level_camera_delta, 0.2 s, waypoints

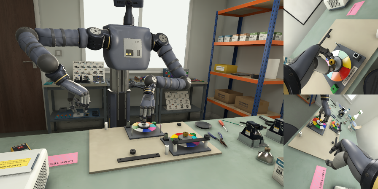R -253 256 712, 0 100 0, 99 0 15, 14, tips 15 27 124, 15 68 125, 6 44 74, -10 40 66, -21 39 60. L 23 364 896, -1 100 0, 14 0 99, 20, tips 15 -29 124, 24 -63 126, 6 -65 126, -10 -40 66, -21 -39 59. Base. Camera 444, 1 24 97, 100 -3 0

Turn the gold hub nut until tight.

R501500500500500500499t500501500i500500500m500499499r500500500l500500500 L501501500500546499486t501495499i499503499m500504498r500500499l500500500 B500500500
